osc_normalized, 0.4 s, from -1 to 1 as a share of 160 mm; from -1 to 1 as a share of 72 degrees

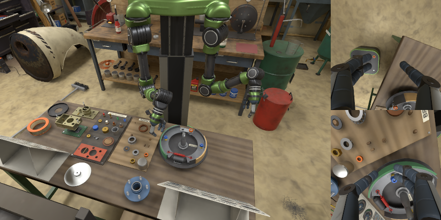R 462 -100 128, 0 1 -100, -82 57 0, 34, tips 0 -26 146, 12 25 147, -12 25 147. L 306 454 168, 1 -1 -100, 100 0 1, 61, tips 0 40 145, 12 -39 147, -12 -39 147. Base. Camera 1207 -6 998, -73 -5 -68, -5 100 -1

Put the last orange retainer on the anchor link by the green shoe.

[0.381, -0.297, -0.226, -0.001, 0.003, -0.091, 0.46, 0.000, 0.000, 0.000, 0.000, 0.000, 0.000, 0.000, 0.000, 0.000, 0.000, 0.000, 0.000, 0.000, 0.000, 0.000, 0.02, 0.000, 0.000, 0.000, 0.000, 0.000, 0.000, 0.000, 0.000, 0.000, 0.000, 0.000, 0.000]
